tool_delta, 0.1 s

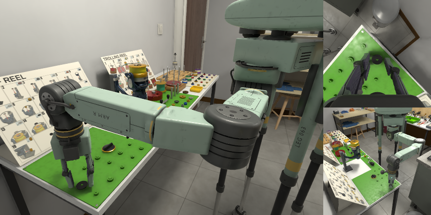R -224 397 402, 0 100 0, -95 0 -32, 39. Base. Camera 431, 0 41 91, 100 -1 0

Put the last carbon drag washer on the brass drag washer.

R500500508500500500500 B500500500
